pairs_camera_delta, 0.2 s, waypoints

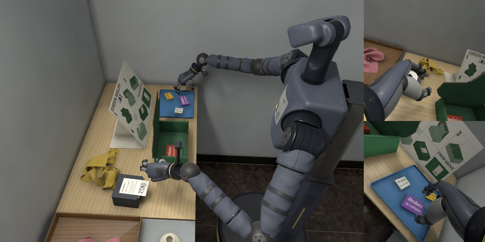R 19 -175 1723, 0 72 69, -97 17 -18, 66, tips 15 6 124, 24 88 125, 7 88 126, -10 40 66, -21 39 59. L -122 169 1196, -25 -11 96, 95 -20 22, 30, tips 15 -25 124, 23 -69 125, 7 -69 125, -10 -41 66, -21 -39 59. Base. Camera 1949, 1 -72 -69

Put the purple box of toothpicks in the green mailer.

R: position x=-1 y=+20 z=+18 grip=+1 thumb thumb_x=+0 thumb_y=+0 thumb_z=+0 index index_x=+0 index_y=+0 index_z=+0 middle middle_x=+0 middle_y=+0 middle_z=+0 ring ring_x=+0 ring_y=+0 ring_z=-1 little little_x=+0 little_y=+0 little_z=+0 | L: position x=+0 y=+0 z=+0 grip=+1 thumb thumb_x=+0 thumb_y=+0 thumb_z=+0 index index_x=+0 index_y=+0 index_z=+0 middle middle_x=+0 middle_y=+0 middle_z=+0 ring ring_x=+0 ring_y=+0 ring_z=+0 little little_x=+0 little_y=+0 little_z=+0 | base forward=+0 left=+0 turn_left=+0.0
